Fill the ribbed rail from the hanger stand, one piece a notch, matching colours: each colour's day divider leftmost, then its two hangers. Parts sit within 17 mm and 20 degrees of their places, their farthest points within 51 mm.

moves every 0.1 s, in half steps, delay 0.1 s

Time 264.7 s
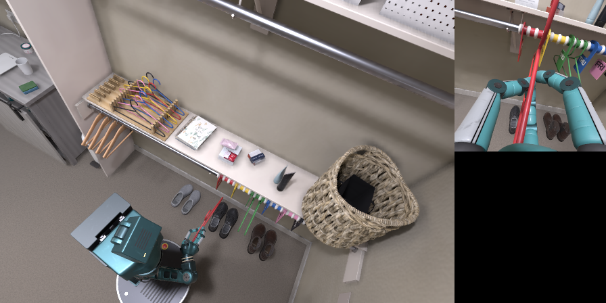C556 R511853353543508590585530457005t500501647i513508653m486508652e440877304

R488486511511494493500
R496494505505498497500
hold
hold
hold
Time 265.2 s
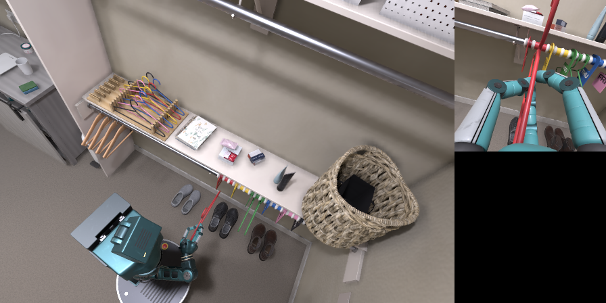C556 R508849356538497592589528464005t500501647i513508654m486508652e439877303

R504514511498500499500
R512528523
R521544538498500499500
R530554549498500499500
R532554562498500499500
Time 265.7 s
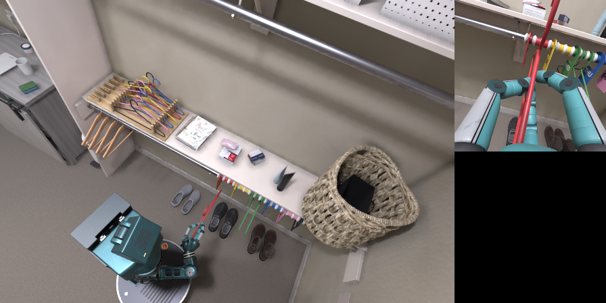C556 R511856362538498592589527464005t500501647i513508654m486508652e440877301

R537546568
R541534574498500499500
R543524578
R543518578
R543518578
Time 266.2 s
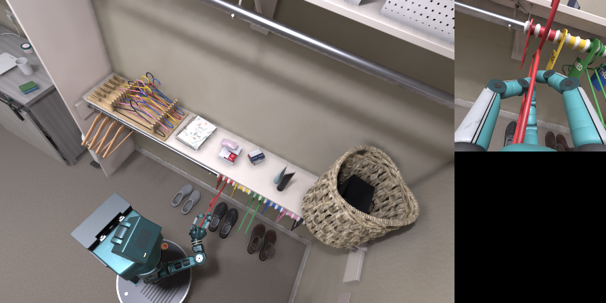C556 R521866380538498593590526464005t500501647i513508654m486508652e451879299

R544516576
R542512575
R541510574
R539508570
R537504566
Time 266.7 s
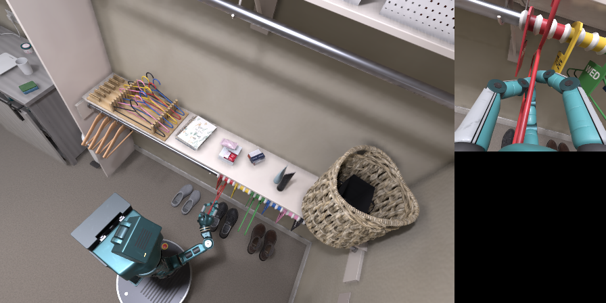C556 R530869398538498593590526464005t500501647i513508654m486508652e467878307

R534502560
R529500554
R525500548
R523506542
R519514533
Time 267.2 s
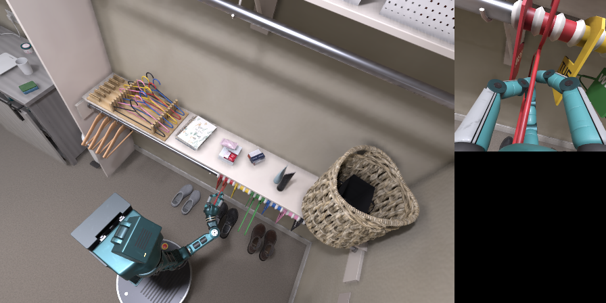C556 R539870415538498593590526464005t500501647i513508654m486508652e478874316

R512522523
R507524513
R503524505
R503520503
R502512501
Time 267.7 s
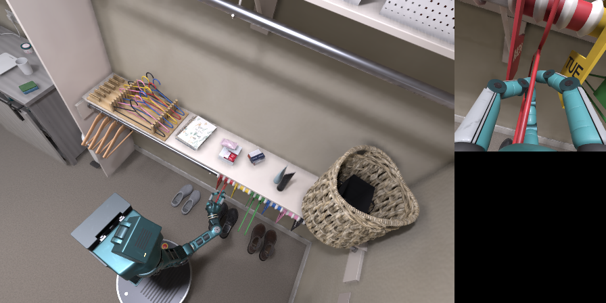C556 R542876419538498593590526464005t500501647i513508654m486508652e483872321

hold
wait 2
Rt500493501i504502500m496502500
Rt500494500
Rt500494500i504502499m496502499
Rt500493501i504502499m496502499
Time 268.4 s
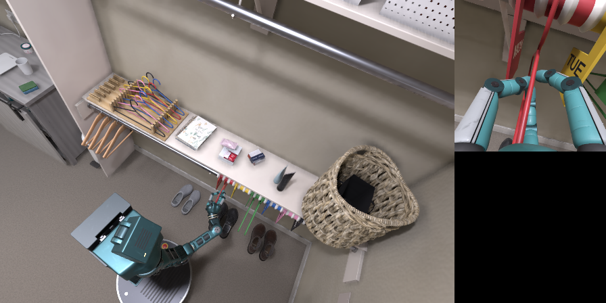C556 R542877420538498593590526464011t500496647i516509654m484509652e483872321

Rt500489503i504502499m496503499
Rt500488504i504502499m494503500
Rt500489504i505503500m494504501
Ri505503500m493504501
Ri506503500m494503501
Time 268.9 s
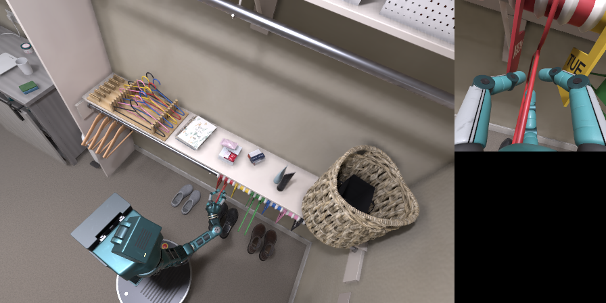C556 R542877420538498593590526464029t500482651i521512652m477513652e483872321

Ri506503500
hold
hold
R495500483
R489500468
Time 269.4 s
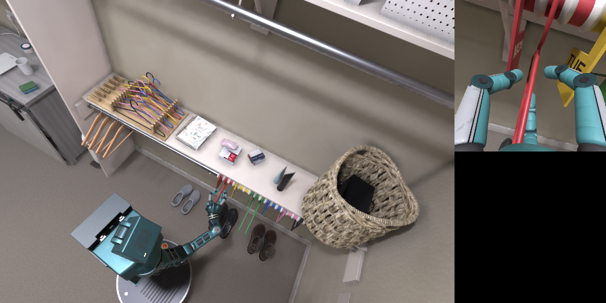C556 R542877420538498593590526464041t500478652i528516652m472516653e483872321

R485498452
R481492444
R470480432
R459468423
R459462423496502502500
